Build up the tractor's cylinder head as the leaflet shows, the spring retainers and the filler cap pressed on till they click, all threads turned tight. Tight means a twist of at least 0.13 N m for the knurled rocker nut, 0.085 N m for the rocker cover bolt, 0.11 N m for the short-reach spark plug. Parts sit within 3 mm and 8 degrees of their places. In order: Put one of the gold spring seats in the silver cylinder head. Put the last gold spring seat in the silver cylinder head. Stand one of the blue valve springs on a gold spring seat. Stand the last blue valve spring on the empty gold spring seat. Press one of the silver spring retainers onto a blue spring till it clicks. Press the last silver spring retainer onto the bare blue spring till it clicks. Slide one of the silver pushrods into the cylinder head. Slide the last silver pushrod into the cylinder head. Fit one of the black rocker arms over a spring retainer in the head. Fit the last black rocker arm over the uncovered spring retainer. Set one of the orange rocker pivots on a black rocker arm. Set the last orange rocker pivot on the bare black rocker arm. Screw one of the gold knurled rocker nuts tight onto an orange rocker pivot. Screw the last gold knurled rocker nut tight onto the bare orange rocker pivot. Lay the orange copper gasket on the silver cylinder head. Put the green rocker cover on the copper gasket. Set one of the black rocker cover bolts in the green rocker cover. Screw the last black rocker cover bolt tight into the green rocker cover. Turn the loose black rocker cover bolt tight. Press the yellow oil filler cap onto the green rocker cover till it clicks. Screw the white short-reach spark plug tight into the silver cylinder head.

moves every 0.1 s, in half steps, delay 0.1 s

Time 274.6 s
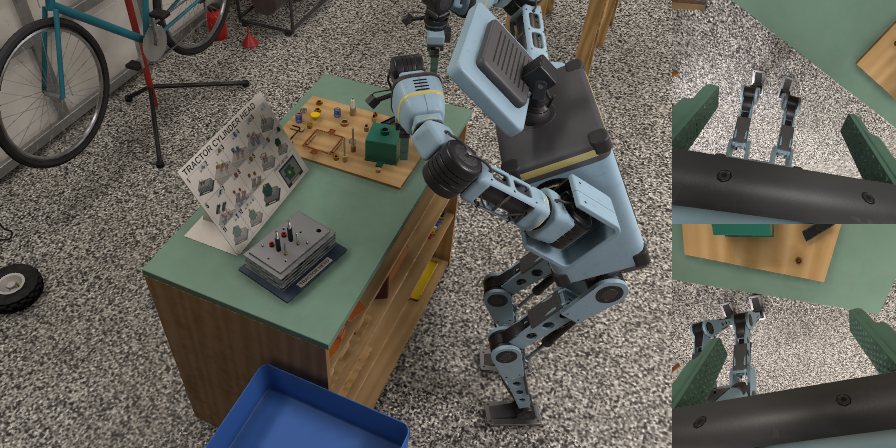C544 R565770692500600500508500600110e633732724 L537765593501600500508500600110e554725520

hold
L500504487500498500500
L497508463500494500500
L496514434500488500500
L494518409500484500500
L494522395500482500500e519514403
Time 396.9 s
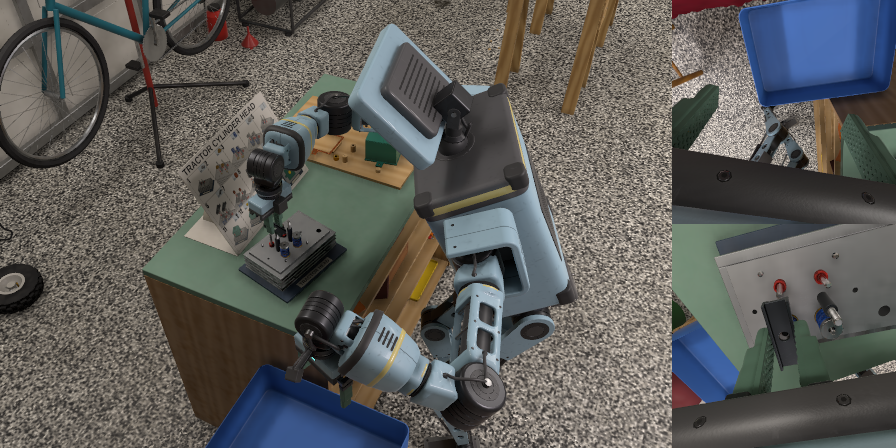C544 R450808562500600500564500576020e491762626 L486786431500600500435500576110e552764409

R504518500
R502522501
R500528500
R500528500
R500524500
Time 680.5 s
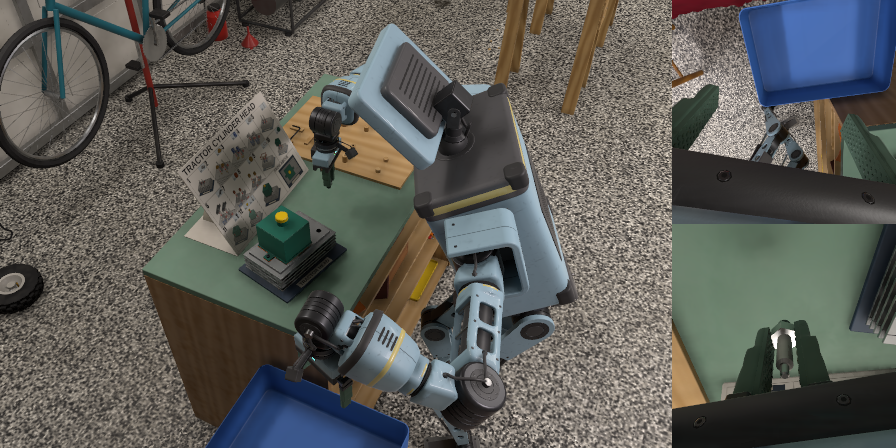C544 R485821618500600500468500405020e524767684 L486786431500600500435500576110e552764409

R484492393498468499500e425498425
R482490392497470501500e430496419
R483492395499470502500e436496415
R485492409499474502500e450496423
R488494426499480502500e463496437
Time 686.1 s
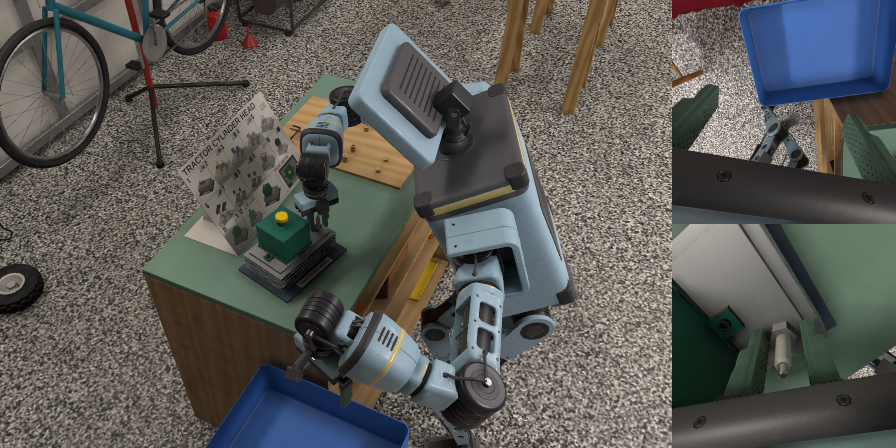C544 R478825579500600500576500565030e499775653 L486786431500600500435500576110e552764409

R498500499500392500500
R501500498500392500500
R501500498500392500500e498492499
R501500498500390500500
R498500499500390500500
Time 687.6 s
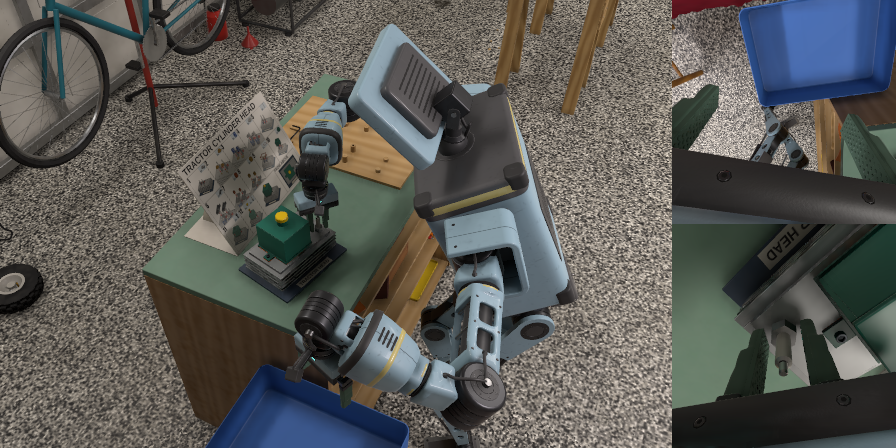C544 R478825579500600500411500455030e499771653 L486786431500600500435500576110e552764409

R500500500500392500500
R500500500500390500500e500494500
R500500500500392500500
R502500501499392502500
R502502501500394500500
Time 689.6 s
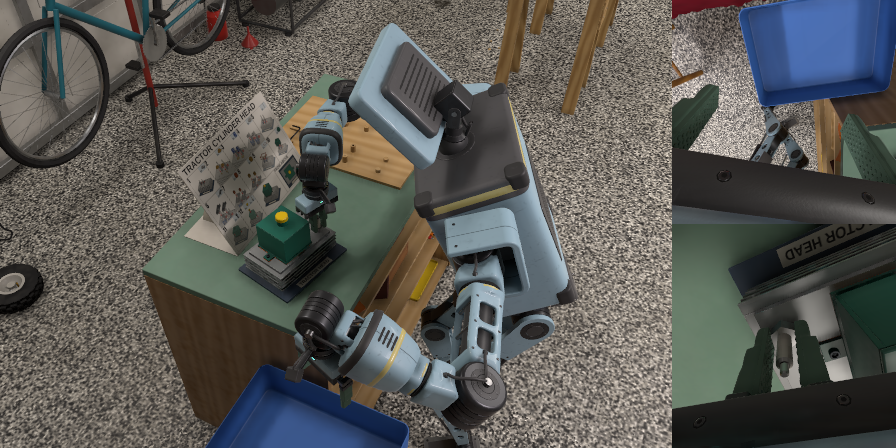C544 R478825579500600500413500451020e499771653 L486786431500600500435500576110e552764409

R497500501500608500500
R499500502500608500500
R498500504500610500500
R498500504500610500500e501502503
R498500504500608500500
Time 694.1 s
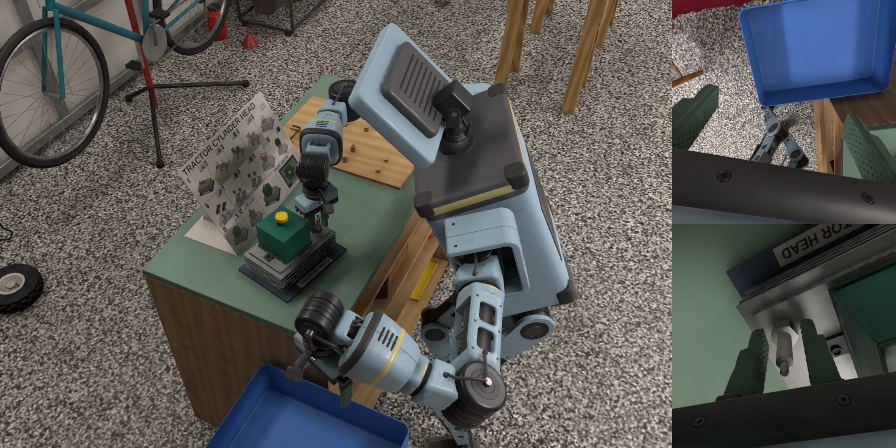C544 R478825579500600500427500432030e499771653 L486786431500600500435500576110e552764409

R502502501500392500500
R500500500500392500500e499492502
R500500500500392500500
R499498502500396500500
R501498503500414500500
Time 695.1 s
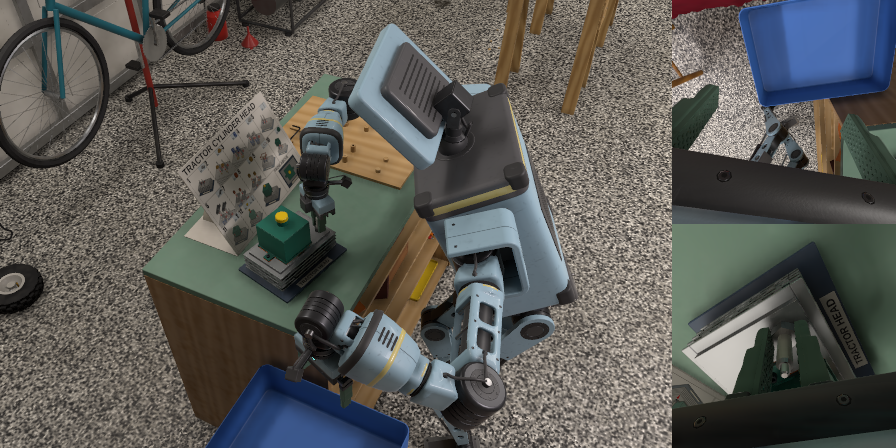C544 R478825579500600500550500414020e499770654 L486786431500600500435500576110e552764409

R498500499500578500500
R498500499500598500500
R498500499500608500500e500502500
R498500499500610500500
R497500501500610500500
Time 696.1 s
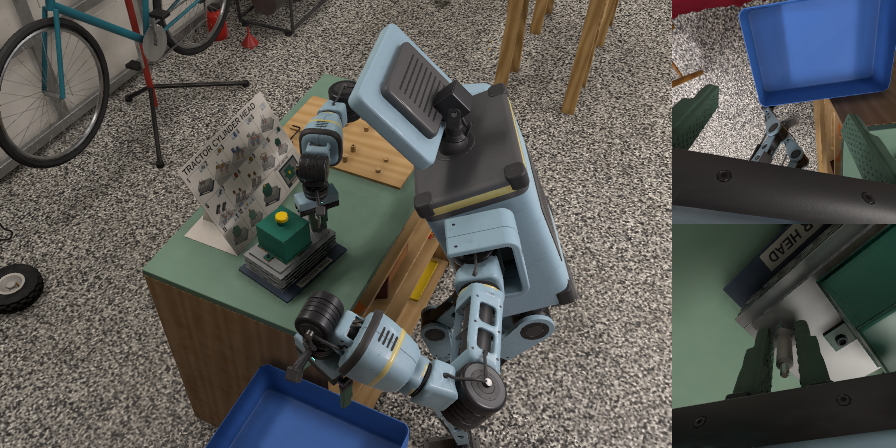C544 R478826578500600500404500471020e499771653 L486786431500600500435500576110e552764409

R498500504500610500500
R498500504500610500500
R498500504500608500500
R500500504500610500500e502502501
R500500504501610498500
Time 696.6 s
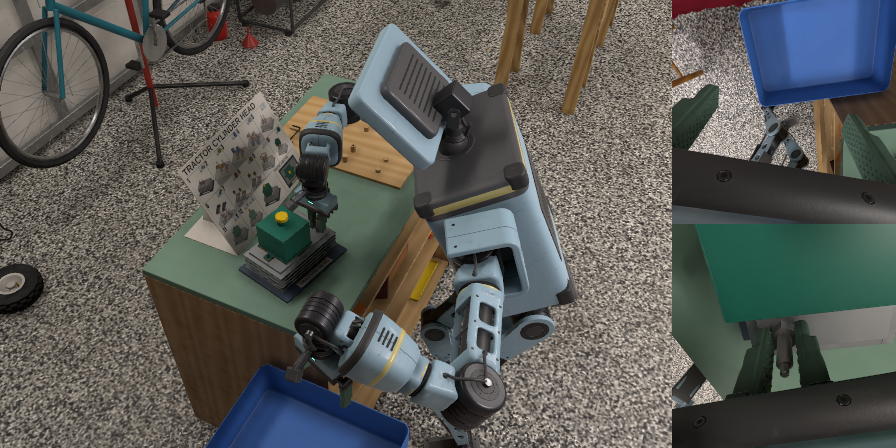C544 R477826578500600499424500565020e499773653 L486786431500600500435500576110e552764409

R500500504501608498500
R502500505500608500500e501504503
R502500505500610500500
R503500504501608498500
R503500504501608498500e502504501
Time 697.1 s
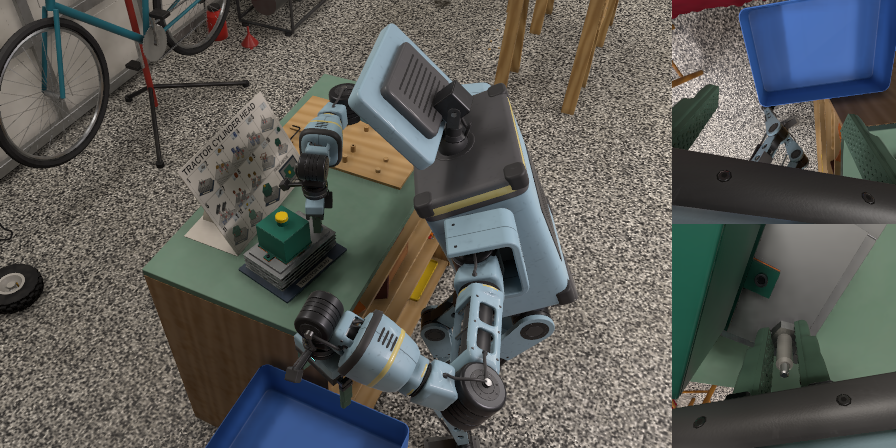C544 R477826579500600500514500599020e499774653 L486786431500600500435500576110e552764409

R503500504500608500500
R504500502500608500500
R504500502501610498500e500506500
R504500502500604500500
R502500501500586500500
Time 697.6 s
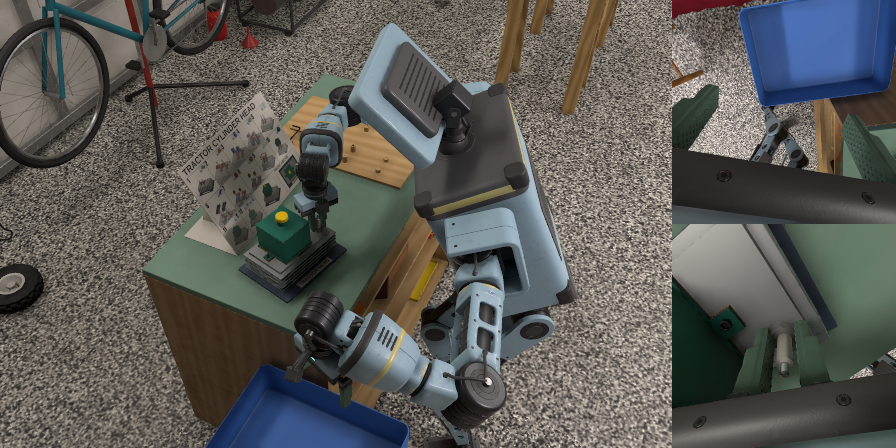C544 R477826579500600500594500533020e499776653 L486786431500600500435500576110e552764409

R503500499500562500500
R503500499500534500500
hold
hold
R500500500500498500510
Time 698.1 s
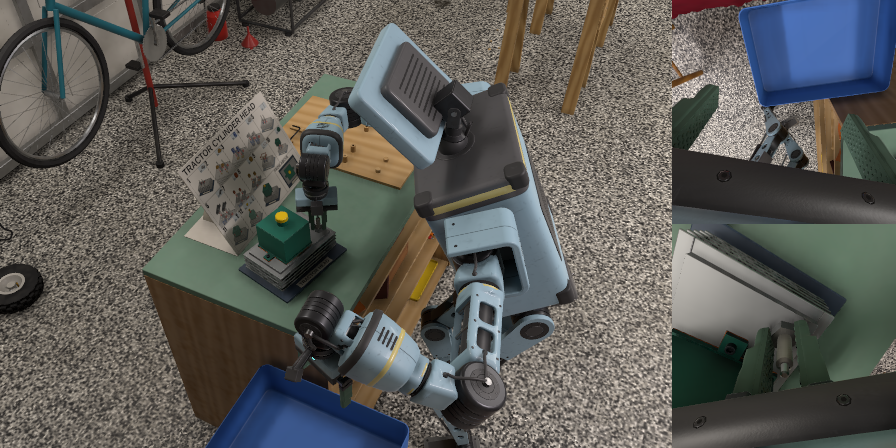C544 R478826579500600500600500504020e500777653 L486786431500600500435500576110e552764409

R500500500498494499500
R500500500500474500500
R500500500500450500500e498490499
R500500500500424500500
R497500501500404500500
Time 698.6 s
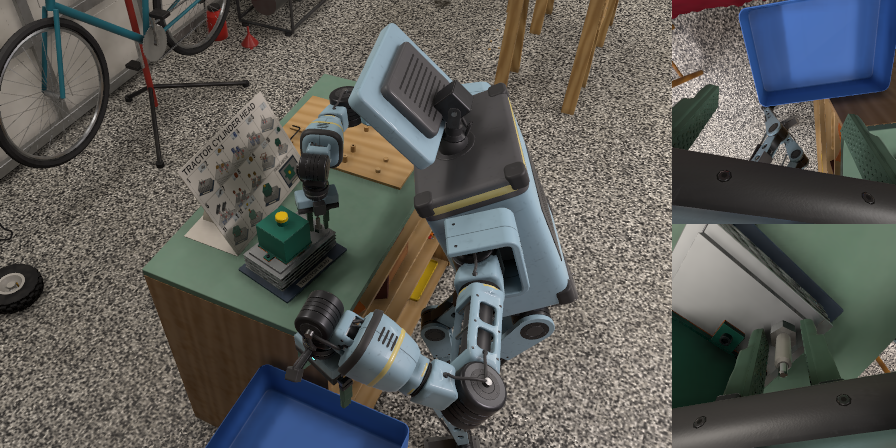C544 R478826579500600500595500530030e500776653 L486786431500600500435500576110e552764409

R498500499500394500500
R498500499500390500500e498490499
R500500500500390500500
R500500500500392500500
R501500498500390500500
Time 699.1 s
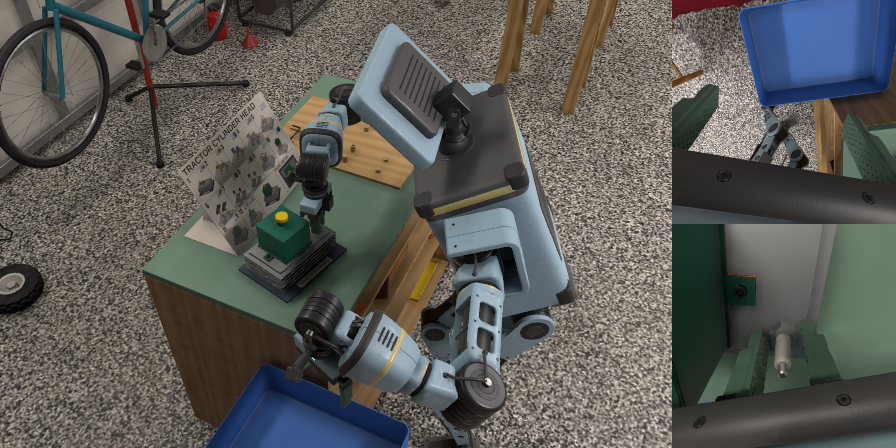C544 R477826579500600500528500596030e499774654 L486786431500600500435500576110e552764409

R499500497500390500500e497490496
R499500497500392500500
R500500500502392501500
R500500500502392501500
R501500498500392500500e499492497
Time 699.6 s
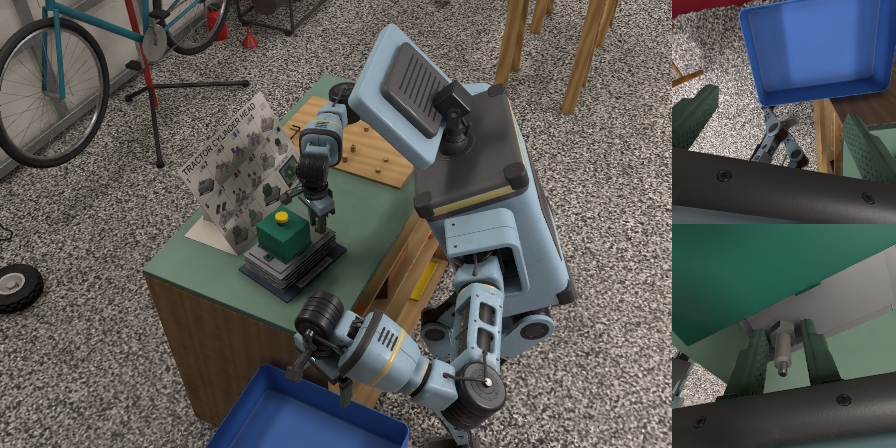C544 R477826579500600500427500568030e499773653 L486786431500600500435500576110e552764409

R501500498500392500500
R500500500500392500500
R502500501500390500500e500494500
R502500501500390500500
R500500500500392500500
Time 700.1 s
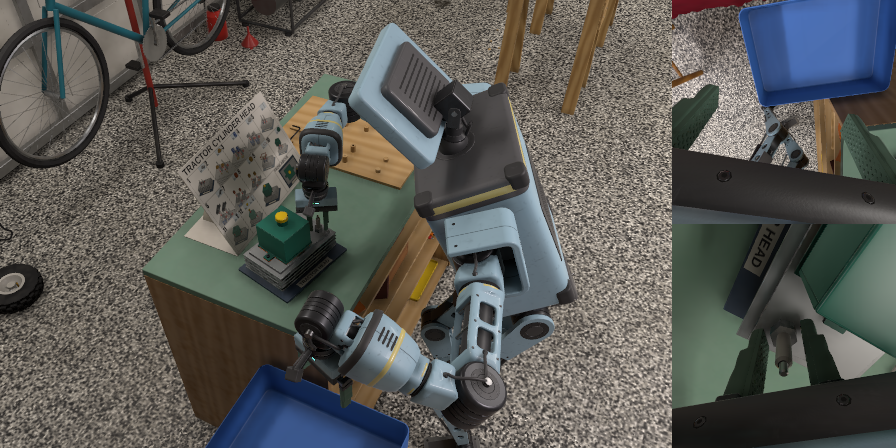C544 R478826579500600500401500485030e499772653 L486786431500600500435500576110e552764409

R502500501500392500500e498494499
R502500501500392500500
R502500501500392500500
R500498500500392500500e500492500
R500500500500392500500
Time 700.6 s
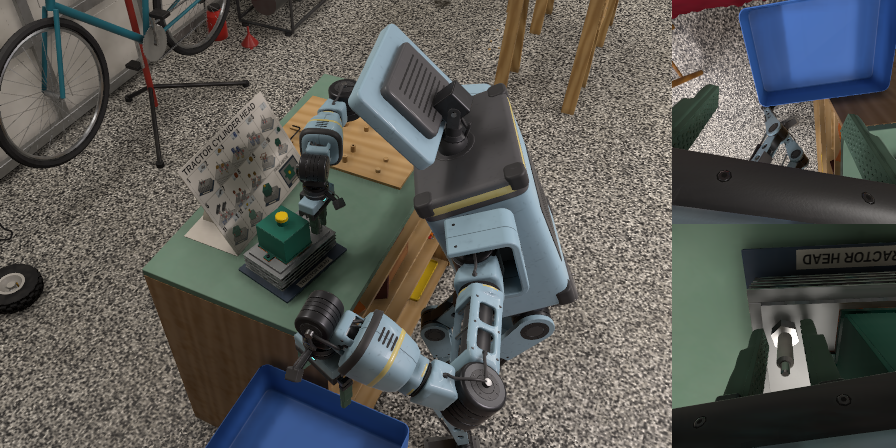C544 R478826579500600500469500405030e499770653 L486786431500600500435500576110e552764409

R500500500500392500500
R502502501500396500500
R500500500500412500500e501494503
R499500502500438500485
R499498502500468500500
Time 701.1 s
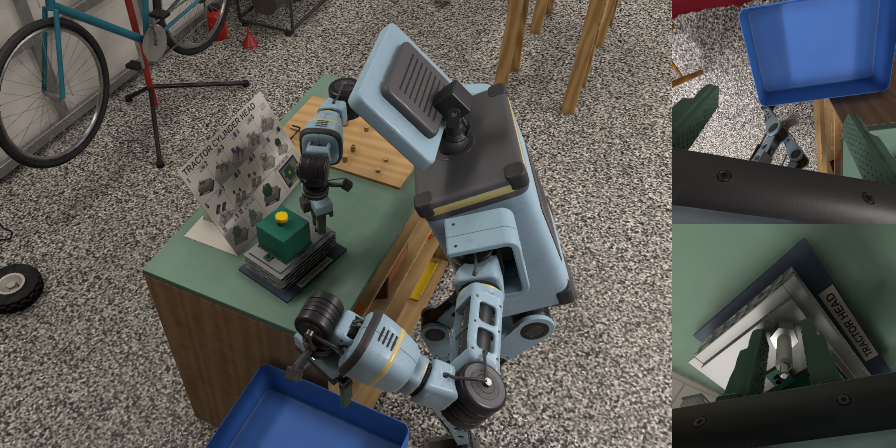C544 R478826579500600500549500413022e499769653 L486786431500600500435500576110e552764409

R500500500500494500500
R500500500500524500500
R500500500500550500500
R500500500500578500500
R500500500500598500500e500500500
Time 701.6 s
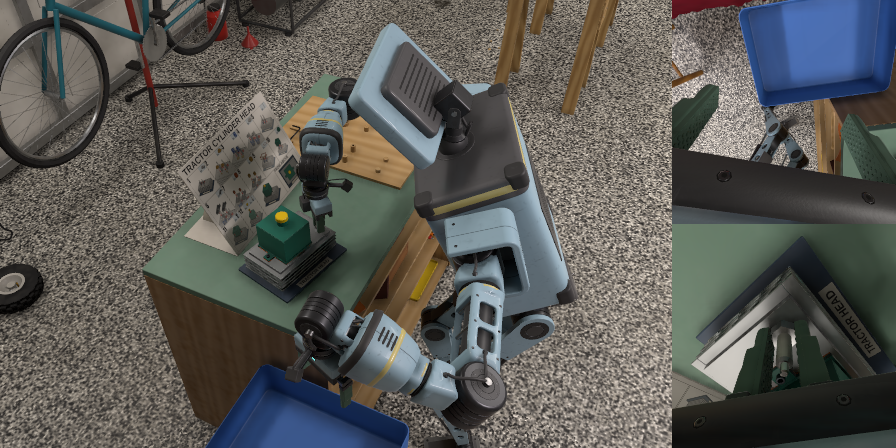C544 R478826579500600500522500402020e499770653 L486786431500600500435500576110e552764409

R500500500500606500500
R498500499500608500500
R498500499500610500500
R498502499500610500500e499500497
R497502501500610500500
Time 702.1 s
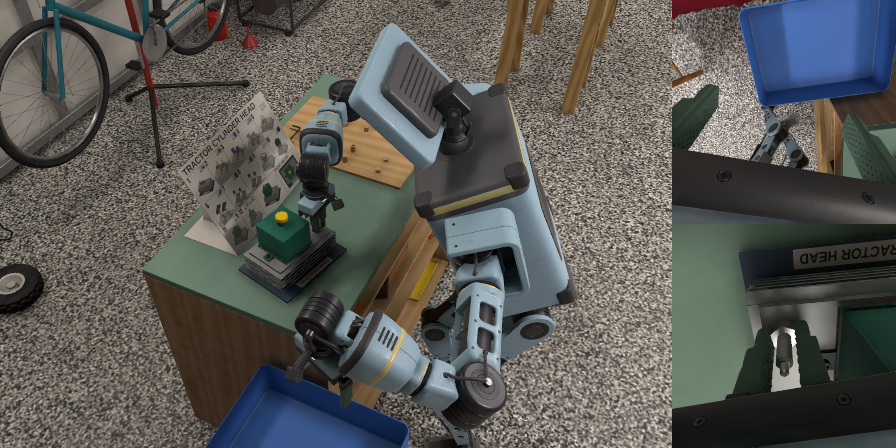C544 R478826579500600500430500429020e499771653 L486786431500600500435500576110e552764409

R497502501500608500500
R497500501500608500500
R497500501500608500500e500502500
R499500502500610500500
R499500502500608500500
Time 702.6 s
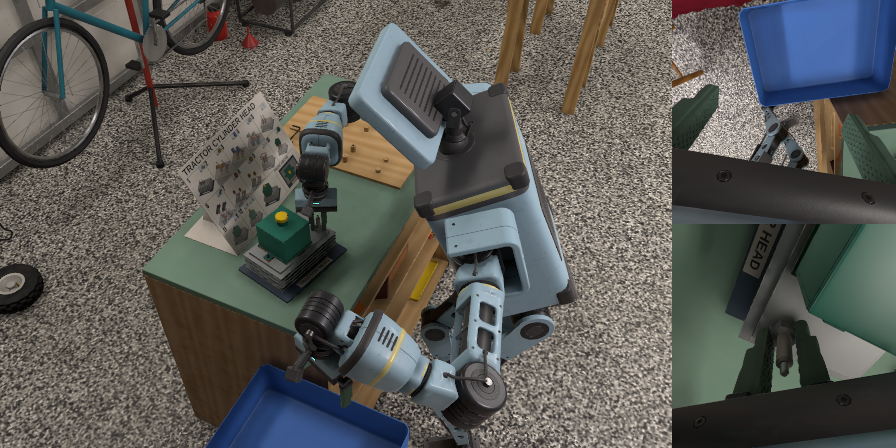C544 R478826579500600500401500511020e499772653 L486786431500600500435500576110e552764409

R498502504500608500500e500502500
R498502504500608500500
R498502504500608500500
R498502504500610500500
R500502504500610500500e502504501
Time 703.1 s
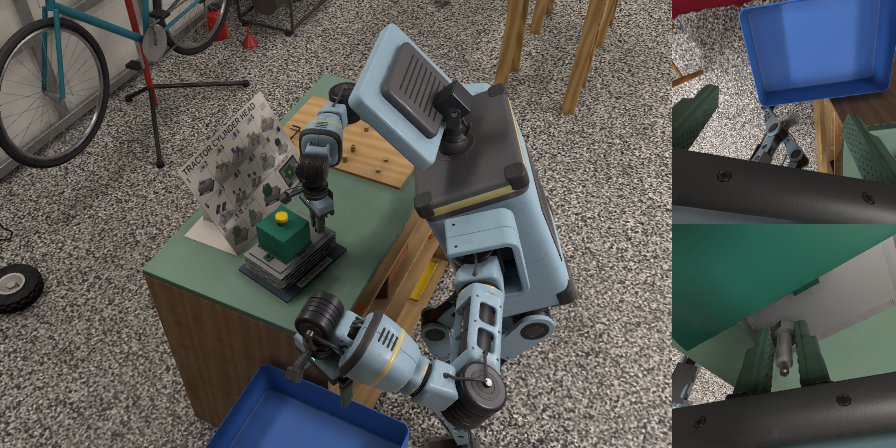C544 R477826579500600500465500594020e499774653 L486786431500600500435500576110e552764409

R501502503500608500500
R501502503500608500500
R501502503500608500500e501506503
R501502503500608500500
R501502503500608500500
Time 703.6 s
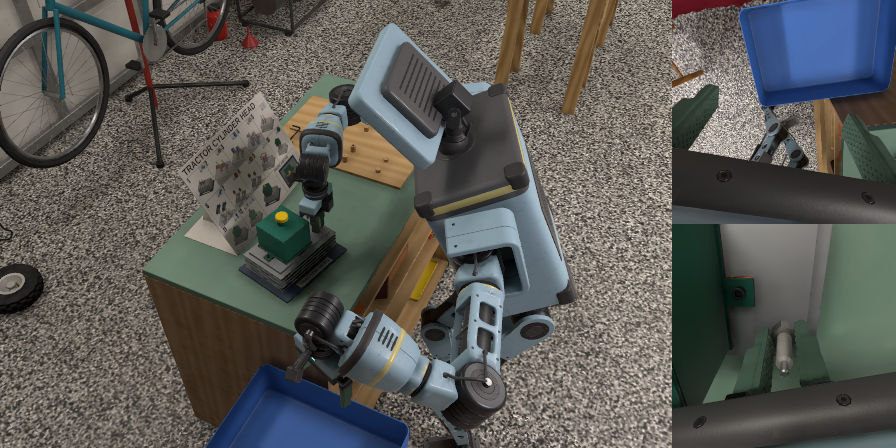C544 R477826579500600500551500586020e499775653 L486786431500600500435500576110e552764409

R501502503500610500500e502506501
R501502503500606500500
R502502501500586500500
R502502501500562500500
R502500501500534500500
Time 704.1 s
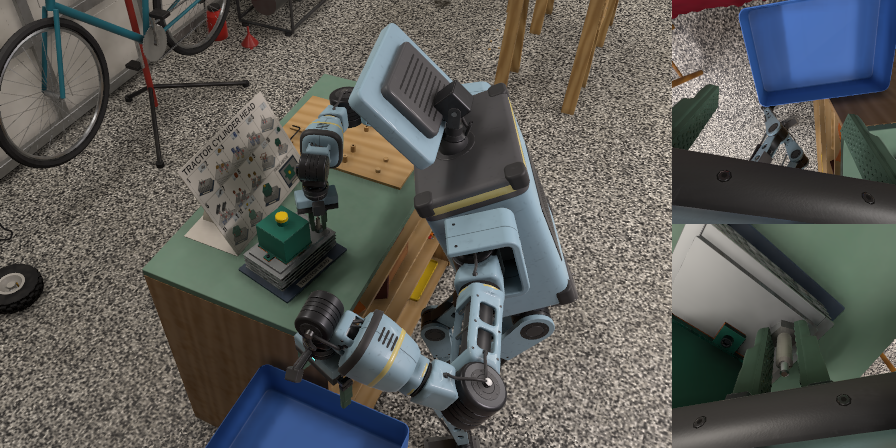C544 R478826579500600500600500510020e500777653 L486786431500600500435500576110e552764409

R502500501500512500500
hold
hold
R502500501500498500510
R502500501500492500500
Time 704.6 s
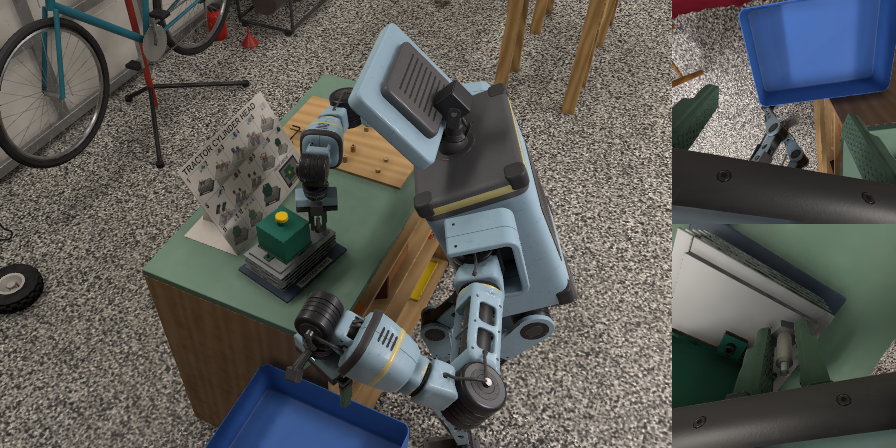C544 R478826579500600500600500504020e500777653 L486786431500600500435500576110e552764409

R500500500500474500500
R498500499500450500500e499490502
R498500499500424500500
R497500501500404500500
R500500500500394500500
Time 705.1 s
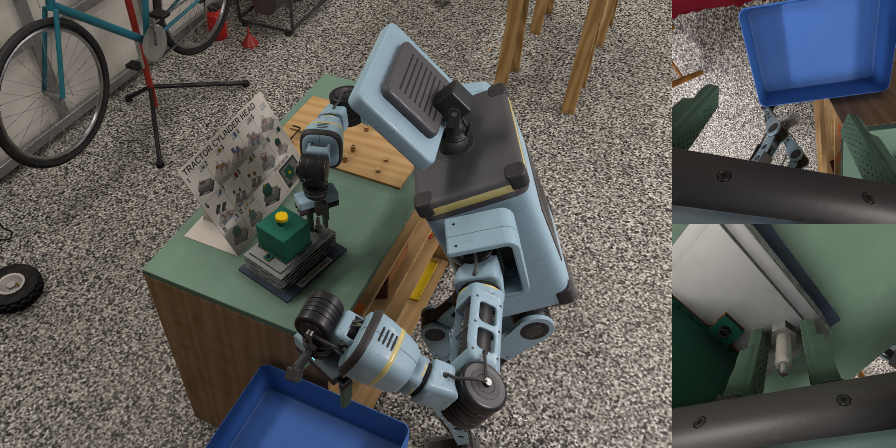C544 R478826579500600500588500547030e499776653 L486786431500600500435500576110e552764409

R500500500500390500500e498490499
R498500499500392500500
R498500499500392500500
R501500498500392500500
R501500498500390500500e498490499
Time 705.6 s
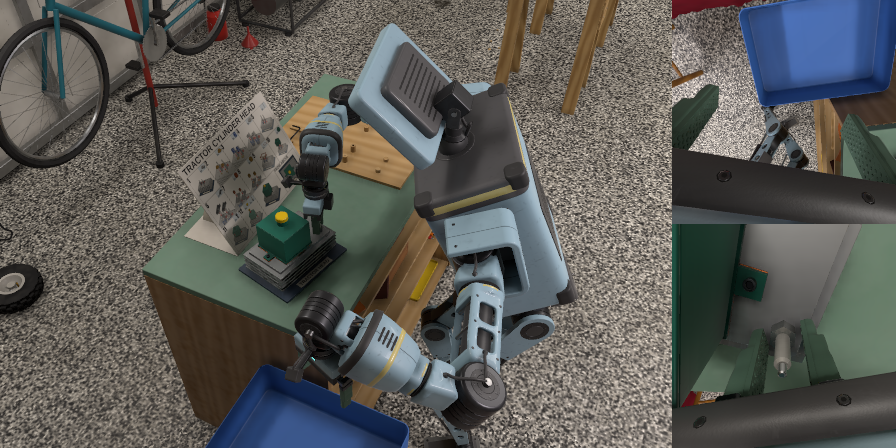C544 R477826579500600500509500600030e499774654 L486786431500600500435500576110e552764409

R499500497500392500500
R498500499500392500500
R500500500500390500500
R500500500500392500500e499492497
R501500498500392500500
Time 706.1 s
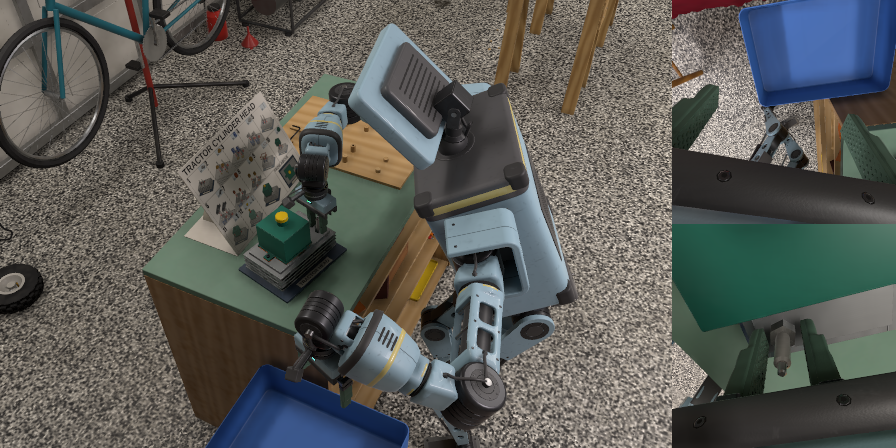C544 R477826579500600499420500560030e499773653 L486786431500600500435500576110e552764409

R501500498500392500500
R503500499502392501500e498492499
R502500501502392501500
R502500501500392500500
R502500501500392500500e501494503
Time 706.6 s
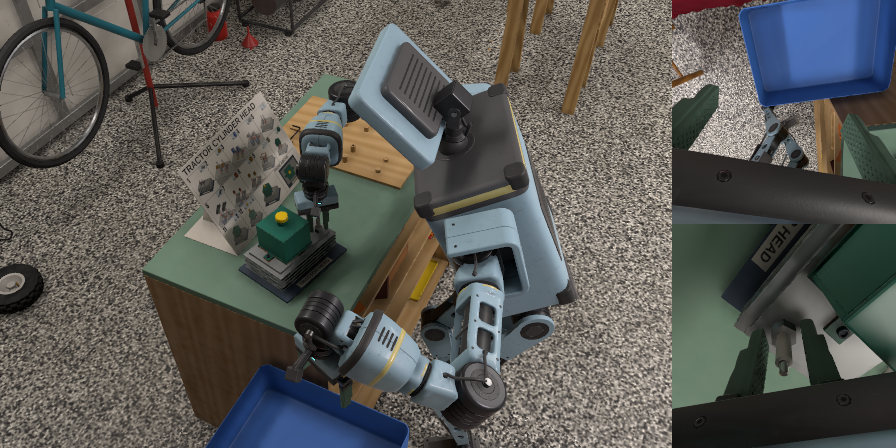C544 R478826579500600500406500466030e499771653 L486786431500600500435500576110e552764409

R500500500500392500500
R500500500500392500500
R502500501500392500500
R502500501500390500500e501492503
R500500500500390500500
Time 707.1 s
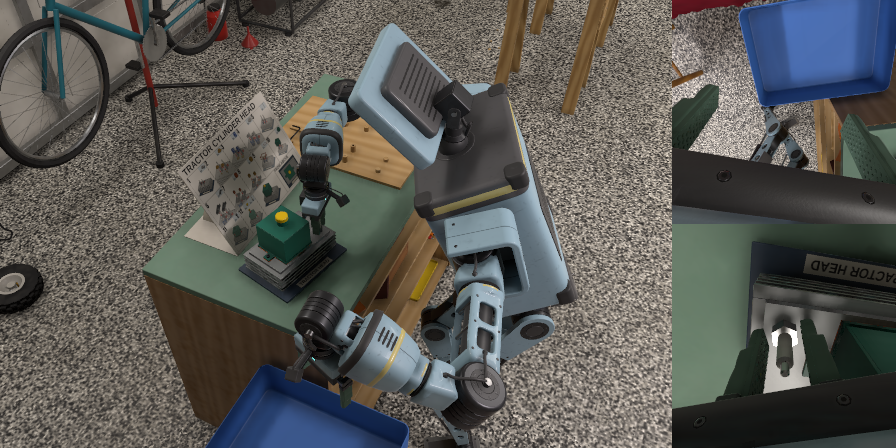C544 R478826579500600500478500402030e499771653 L486786431500600500435500576110e552764409

R499498502500396500500
R499500502500414500500
R499500502500438500485
R500500500500468500500
R500500500500496500500
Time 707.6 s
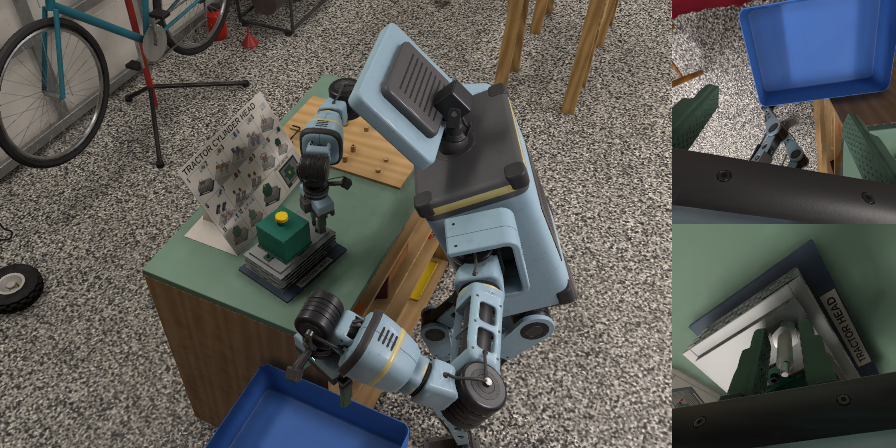C544 R478826579500600500553500415020e499770654 L486786431500600500435500576110e552764409

R500500500500524500500e500494500
R500500500500550500500
R500500500500580500500
R500500500500600500500
R500500500500610500500e498500499
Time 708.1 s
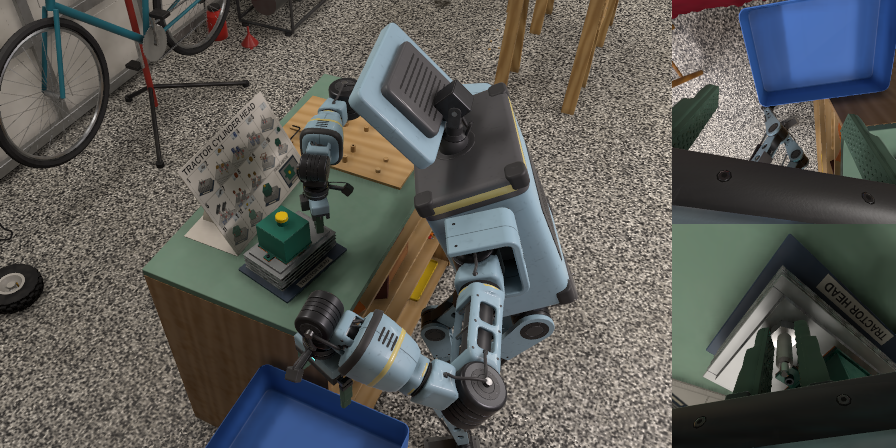C544 R478826579500600500511500401020e499770654 L486786431500600500435500576110e552763409

R498500499500612500500
R498500499500612500500
R498500499500610500500
R497500501500612500500e500500500
R497500501500612500500
